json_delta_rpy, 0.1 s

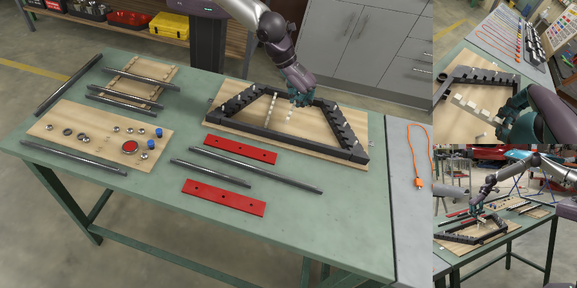R 489 492 971, -2 3 -100, 19 98 3, 3, tips 14 36 124, 24 54 126, 6 55 125, -10 41 57, -21 41 55. Base. Camera 1174 442 1525, -61 -17 -77, -32 95 4

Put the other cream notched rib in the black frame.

{"arm": {"position": {"x": -4.0, "y": 11.0, "z": -8.4}, "rotation": {"roll": 0.1, "pitch": -0.1, "yaw": 1.6}, "grip": 0.00}}
